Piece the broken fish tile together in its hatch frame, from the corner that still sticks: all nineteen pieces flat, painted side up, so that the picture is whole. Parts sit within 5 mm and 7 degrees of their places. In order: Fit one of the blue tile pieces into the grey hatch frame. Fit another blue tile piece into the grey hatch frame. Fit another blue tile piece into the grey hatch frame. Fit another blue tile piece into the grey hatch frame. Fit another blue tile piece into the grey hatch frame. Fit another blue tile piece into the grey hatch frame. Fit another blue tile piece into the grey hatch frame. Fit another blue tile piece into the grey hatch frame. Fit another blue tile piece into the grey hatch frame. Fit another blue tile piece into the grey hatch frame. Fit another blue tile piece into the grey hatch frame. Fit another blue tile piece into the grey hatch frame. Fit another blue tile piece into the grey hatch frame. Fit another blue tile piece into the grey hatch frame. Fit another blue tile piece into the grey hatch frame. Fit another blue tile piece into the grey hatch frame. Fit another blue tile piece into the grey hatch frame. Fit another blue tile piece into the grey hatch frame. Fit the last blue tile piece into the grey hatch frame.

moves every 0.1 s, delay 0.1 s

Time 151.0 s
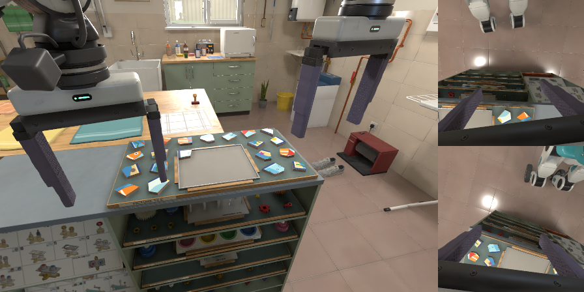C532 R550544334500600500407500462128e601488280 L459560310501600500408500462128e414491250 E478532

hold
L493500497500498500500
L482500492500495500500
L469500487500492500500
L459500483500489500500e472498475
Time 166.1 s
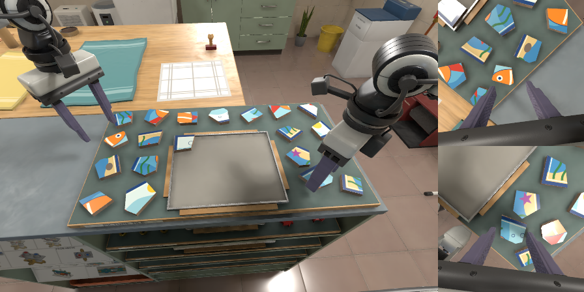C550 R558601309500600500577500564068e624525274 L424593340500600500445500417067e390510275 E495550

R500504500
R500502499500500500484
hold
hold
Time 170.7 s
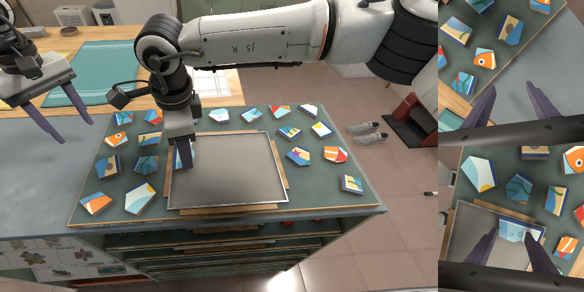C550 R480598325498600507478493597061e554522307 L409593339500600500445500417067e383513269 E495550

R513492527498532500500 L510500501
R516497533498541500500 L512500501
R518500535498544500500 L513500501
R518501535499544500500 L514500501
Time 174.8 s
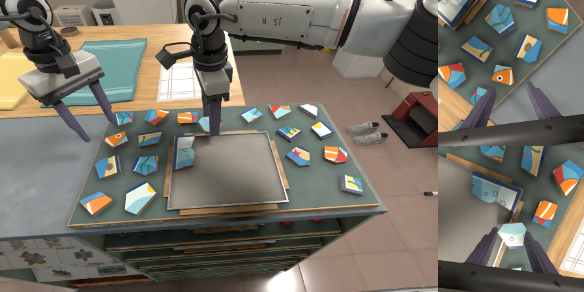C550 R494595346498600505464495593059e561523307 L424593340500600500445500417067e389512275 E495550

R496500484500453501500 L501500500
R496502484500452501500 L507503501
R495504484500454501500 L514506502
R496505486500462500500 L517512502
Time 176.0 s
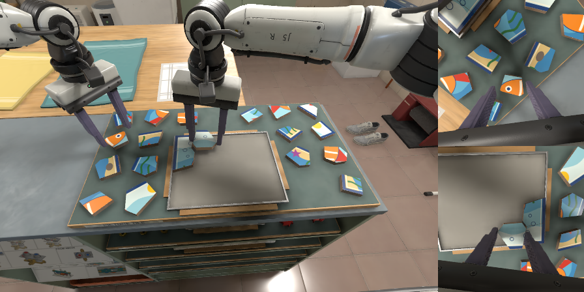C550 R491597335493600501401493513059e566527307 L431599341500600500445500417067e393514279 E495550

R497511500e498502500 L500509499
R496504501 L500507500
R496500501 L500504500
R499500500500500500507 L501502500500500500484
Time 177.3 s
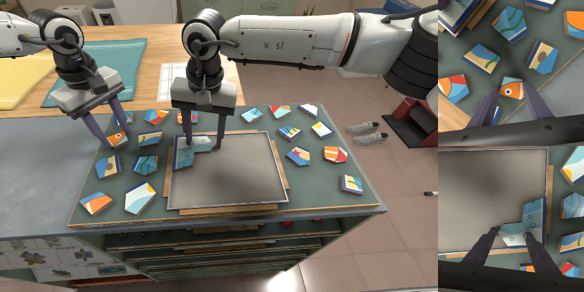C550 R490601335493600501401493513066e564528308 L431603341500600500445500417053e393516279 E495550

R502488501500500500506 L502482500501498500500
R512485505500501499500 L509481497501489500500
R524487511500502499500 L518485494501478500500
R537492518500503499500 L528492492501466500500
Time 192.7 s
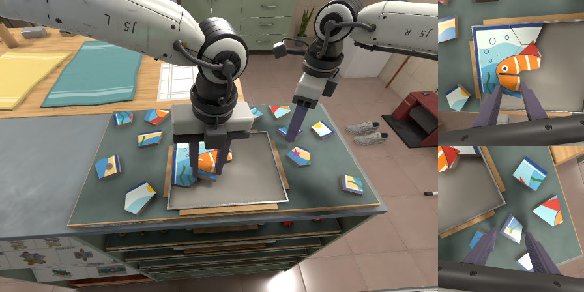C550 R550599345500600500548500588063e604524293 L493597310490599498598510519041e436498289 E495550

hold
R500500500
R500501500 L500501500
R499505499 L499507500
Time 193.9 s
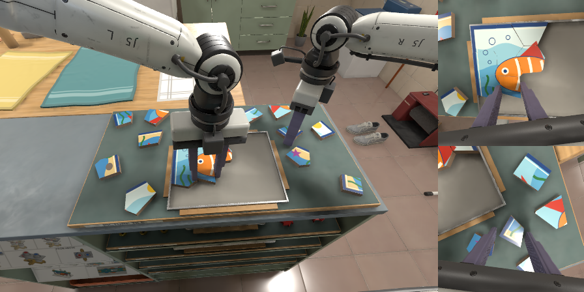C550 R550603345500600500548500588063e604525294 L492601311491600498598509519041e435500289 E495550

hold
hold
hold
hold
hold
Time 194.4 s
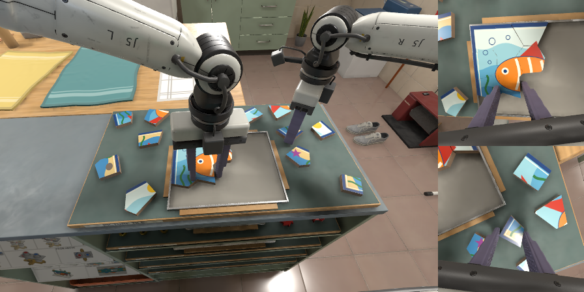C550 R550603345500600500548500588050e604525294 L492601311491600498598509519048e435500289 E495550

R500498500 L500499500
R500490500 L500494500
R498482498 L498488500500500500529
R489481492500503500500e498488499 L490486497500500499500
R478485485500506500500e494488502 L481487495500500498500
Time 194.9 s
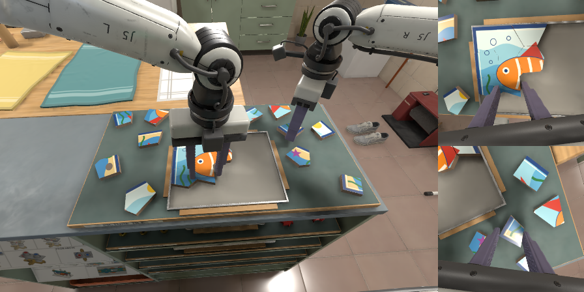C550 R550599344500600500548500588050e604524293 L492598311491600498598509519048e434498289 E495550

R466492478500508500500e490491505 L470492493
R459497472500510500500 L462497491500500499500
R455500469500511500500 L458500490500500498500
R454500469500511500500 L457500490500499498500
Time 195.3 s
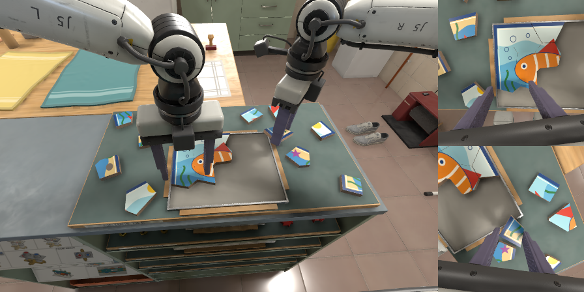C550 R536595335500600500558500581050e600520295 L480595308493600499598507519077e421495284 E495550

R454500469499511501500 L458500490
R455500468499512501500 L459500490500500499500
R455500468500512500500e466492511 L459500491500500499500
R454500469500511500500e462491510 L459500490500499499500e459513475
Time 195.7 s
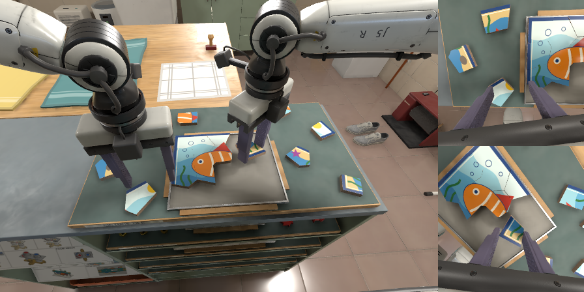C550 R516595321500600500571500570050e588518301 L461595304497600500598503520077e402495275 E495550

R454500469500511501500e460493508 L459499490500499499500e455523473
R455500469500512501500e459494506 L458499490500500499500e457526469
R455502469499512501500 L458498490500500499500e462528466
R456504470499511500500 L460497490e467527465
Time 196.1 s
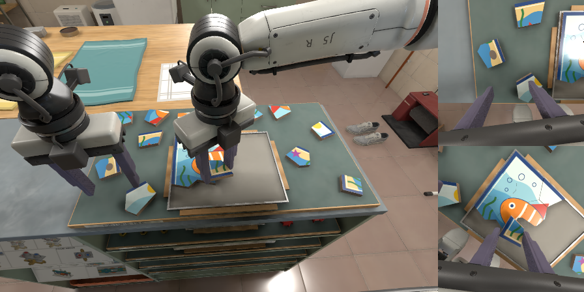C550 R496595308500600501582499557050e570514304 L443595300499600500598501521077e382504262 E495550

R463505475500509500500 L467498492
R473505481500506501500 L475499494
R486503490500503501500 L487499497
hold
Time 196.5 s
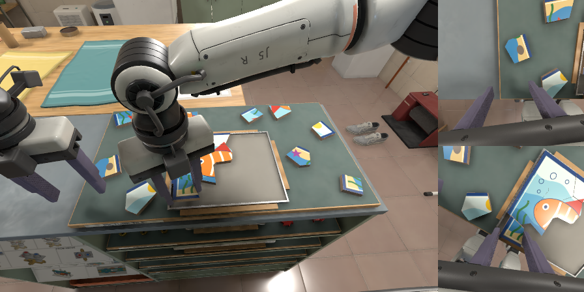C550 R480597297501600500589499545050e553514305 L428593296500600500598500521077e371513249 E495550

hold
hold
R500505500
R500509501
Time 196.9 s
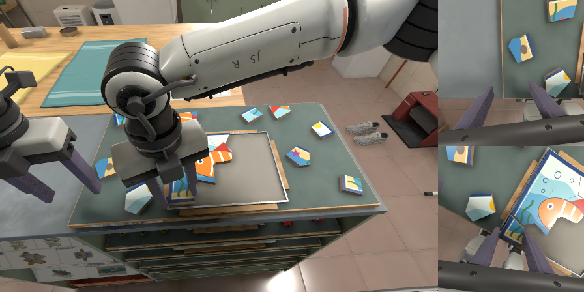C550 R479597296500600500590500544050e552514305 L427593296500600500598500521077e371513248 E495550

R501507502
R501503503
R501504502
R500505501
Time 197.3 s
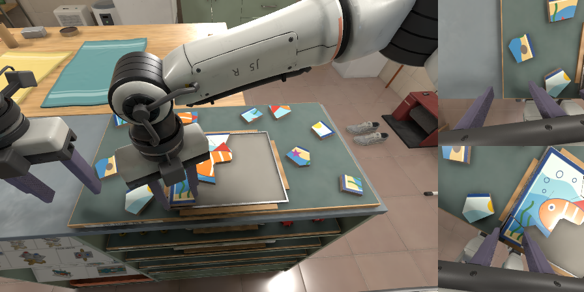C550 R479600297500600500590500544050e552516305 L427593296500600500598500521077e371513248 E495550

R499504500
R498502500500501500507
hold
hold
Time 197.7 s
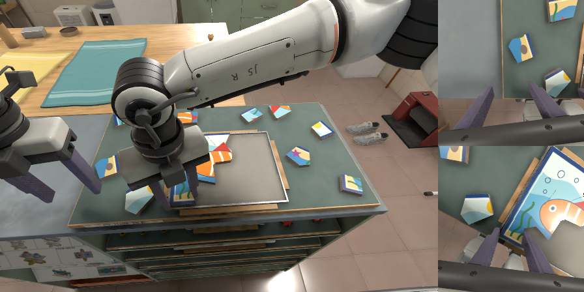C550 R479602297500600500590500544050e551516305 L427593296500600500598500521077e371513248 E495550

hold
R500499500
R500494500
R502488501500498500512
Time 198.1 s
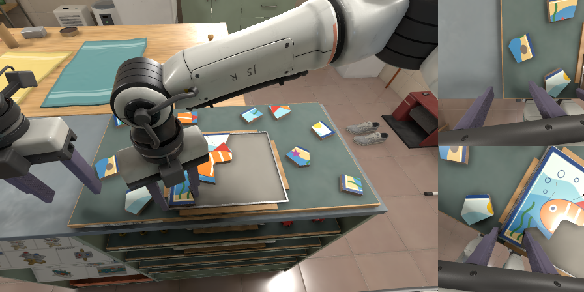C550 R479601297500600500590500543057e551516305 L427593296500600500598500521077e371513248 E495550

R513484505500491500500 L505501501
R526484510500482500500 L511502501
R540491516500472500500 L517503501
R550497520500465500500 L521503502
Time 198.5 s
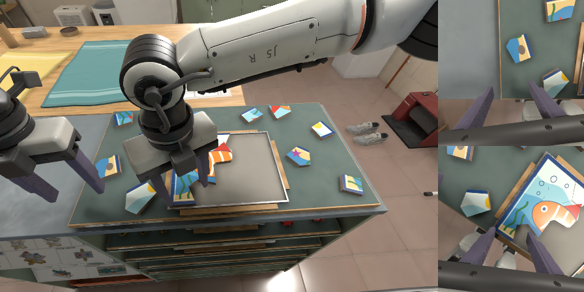C550 R485595299500600500583500556069e558514305 L430594296500600500598500521077e372512251 E495550

R554500521500462500500 L523502502
R554500521500462500500 L523501502
R554500521500462499500 L522501502
R554501521500461499500e547506483 L522500502e515491516
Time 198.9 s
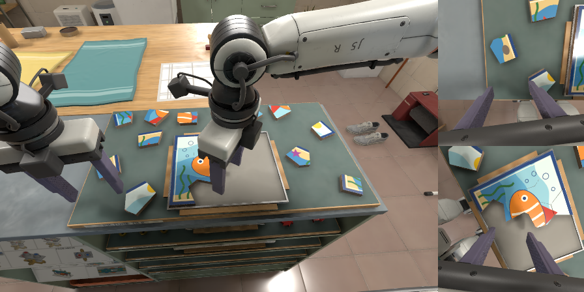C550 R507595308499600501542500591069e582517303 L439595297499600500598501521077e377509259 E495550

R555501521500461499500 L522500502e515491516
R555500521500461499500 L522500502e515493516
R554504521500461499500 L522504502e516496517
R552508521500463499500 L522508502500500499500e516498517
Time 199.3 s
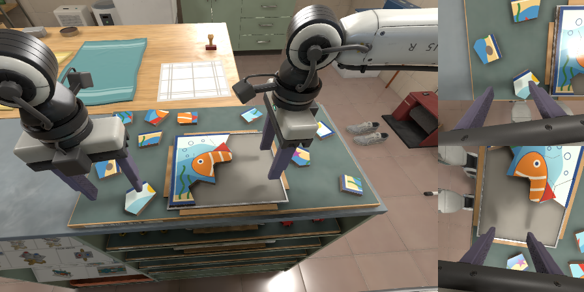C550 R531595317499600500484500599069e603521294 L449595298499600500598501521077e384506266 E495550

R544509517500469499500 L518509502
R533508513500476499500 L513508501
R517505507500487499500 L507505500
R505502502501496499500
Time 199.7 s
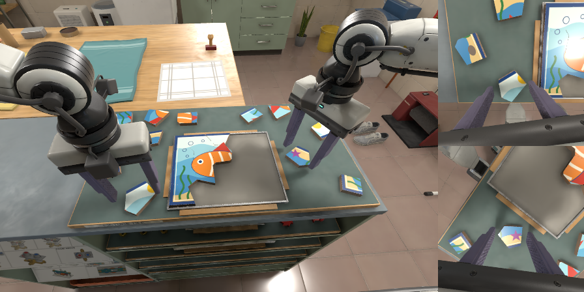C550 R550599325499600499441500581069e614525285 L456599298500600500598500521077e391506273 E495550

R500500500
hold
hold
hold
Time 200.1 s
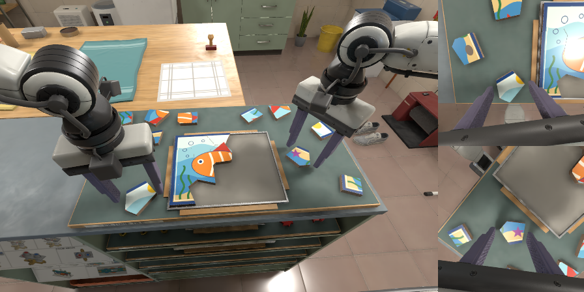C550 R552599325500600500438500579069e615526284 L457599299500600500598500521077e391506273 E495550

R499504500 L500505500
R498508500 L500509500
R499509500 L500509500
R500507500 L500506500
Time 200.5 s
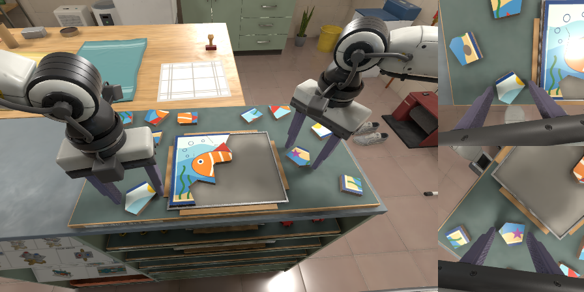C550 R551601325500600500438500579069e615526285 L457601298500600500598500521077e391507274 E495550

R500504500 L500504500
R500502500500500500484 L500502500500500500484
hold
hold
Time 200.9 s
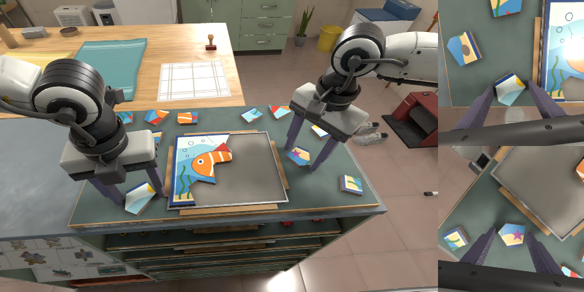C550 R551603325500600500438500579069e614527285 L457603299500600500598500521077e392507275 E495550

hold
R500499500 L500499499
R500491500 L500491499
R499482499500502500500 L499482500
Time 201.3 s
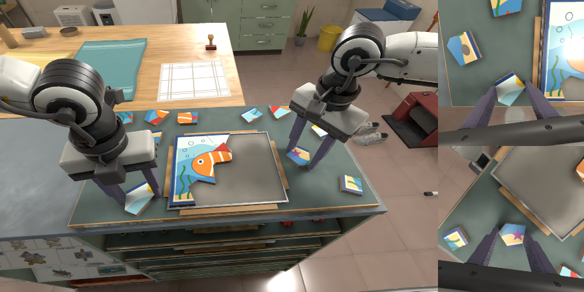C550 R551602325500600500438500579056e614527285 L457602298500600500598500521064e392507275 E495550

R491481496500511500500 L496481500
R481485492500522500500 L493485499
R471492489500533500500 L488492499
R464497486500541500500e479490516 L485497499
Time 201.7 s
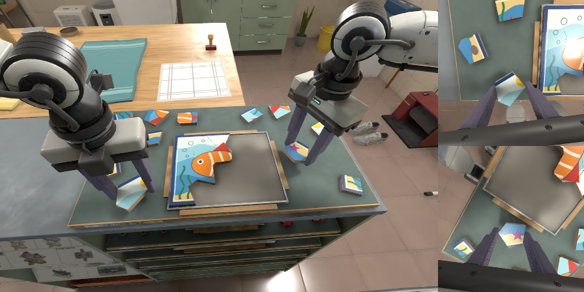C550 R546595323500600500459500591056e613524286 L455595298500600500598500521064e389505271 E495550

R461500484500545500500e476489517 L484500499
R461500484500546500500e474491517 L484500499
R461500484500546501500e473492516 L484500499
R461500484500546501500e471491515 L484500499
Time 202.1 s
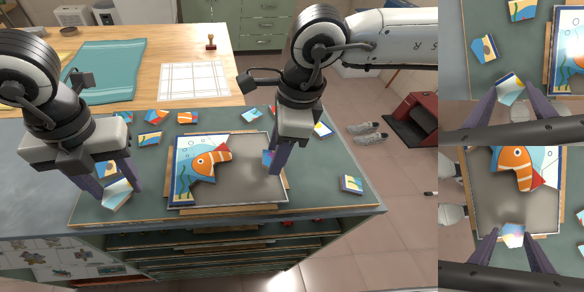C550 R529595316501600500524500597056e602520294 L448595298500600500598500521064e384506266 E495550

R461500484500547501500 L484500498
R462499484500547500500 L484499498
R461499484500546501500 L484499498
R461500484500546501500 L484498499e491500486
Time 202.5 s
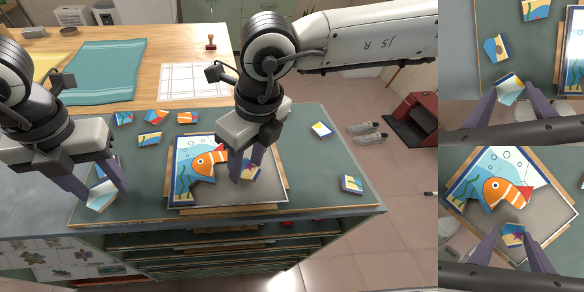C550 R512595309501600500581499558056e587516301 L441595297500600500598500521064e379509260 E495550

R461502485500546500500 L484497499e492501487
R463505485500545500500 L484497499
R469506487500538501500 L487498499
R477505491500528501500 L491498499
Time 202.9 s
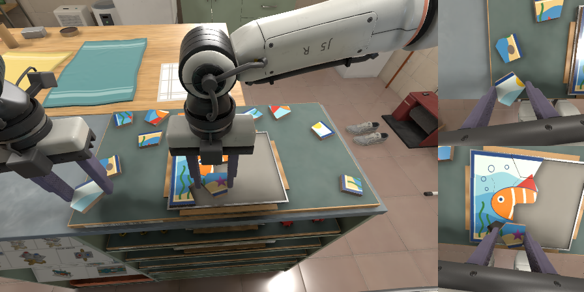C550 R495596302501600500600499495056e570513304 L434594296500600500598500521064e375510254 E495550

R488503495500515500500 L495498500
hold
R500500500500500501500
hold
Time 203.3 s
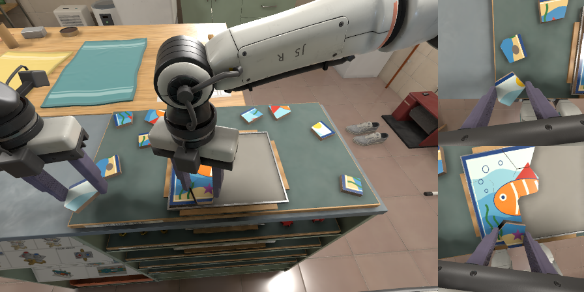C550 R491597300501600500597499475056e563513305 L432593296500600500598500521064e373511252 E495550

hold
R500504500
R499508501
R497507502
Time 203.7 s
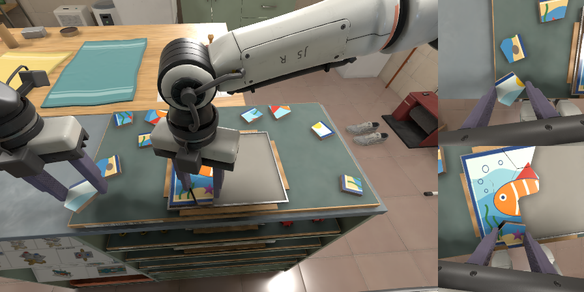C550 R491599300500600500597500476056e564513305 L432593296500600500598500521064e373511252 E495550

R496503503
R498503502501500503500
R500503501502500507500
R500502500
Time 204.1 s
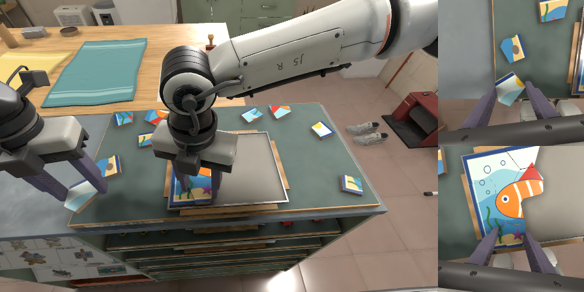C550 R490601301497600501597503476056e564515305 L432593296500600500598500521064e373511252 E495550

R499501500500500502507
R499501500500500500500
R500500500e499496499
hold
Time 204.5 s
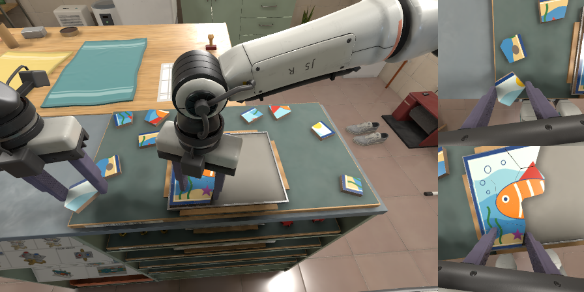C550 R489601301493600502597507476063e567516305 L432593296500600500598500521064e373511252 E495550

R500499500
R500494500
R502488501 L502500501
R512486507500504499500 L513500506500502501500
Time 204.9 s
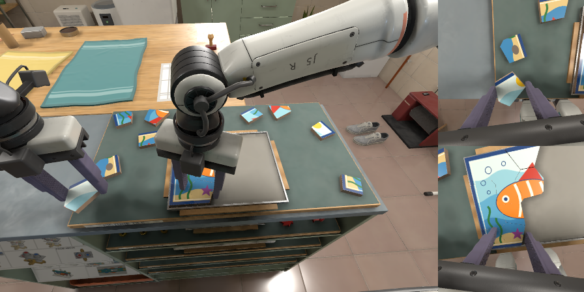C550 R489599302493600502597507476063e566514305 L432593296500600500598500521064e373511252 E495550

R525487514500507499500 L526501512500505501500
R539492522499511499500 L539502520500507501500
R549497527499514499500 L548502525500509501500e543486546
R552500530500515499500 L553502526500510501500
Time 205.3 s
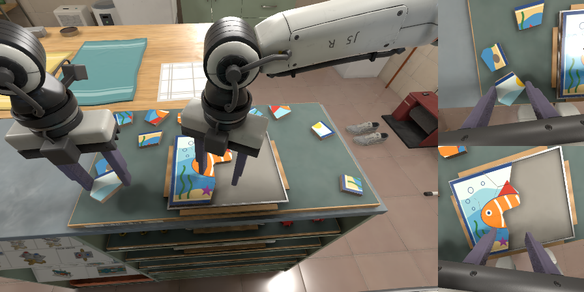C550 R502595309495600502593505463063e577512303 L445594303499600500599501513064e381508264 E495550

R553500530500514498500 L554502526500511501500
R553500530499514498500 L553501526500511501500
R552500530499515499500 L552501527501510501500
R552501530499515499500e529502483 L552500526501510500500
